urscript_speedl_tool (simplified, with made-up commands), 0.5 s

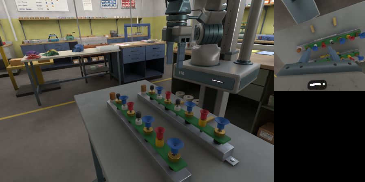R 128 125 532, -1 100 -1, 30 0 -96, 60. Base. Camera 326, -1 40 92, 100 4 0

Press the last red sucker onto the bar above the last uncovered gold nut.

speedl(in_tool([0.000, 0.000, -0.005, 0.00, 0.00, 0.00]), a=5)
rq_move(117)
set_base([0.000, 0.000, 0.000])
